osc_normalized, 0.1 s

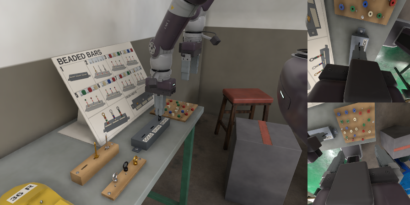R 439 -221 171, 1 0 -100, -1 -100 0, 94. L 490 -64 65, 0 0 -100, -100 0 0, 3. Base. Camera 206 540 389, 42 -82 -40, -89 -46 1

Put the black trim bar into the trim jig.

[0.000, 0.000, 0.000, 0.000, 0.000, 0.000, -1.00, 0.001, -0.002, -0.010, 0.000, 0.000, 0.000, 1.00, 0.000, 0.000, 0.000]
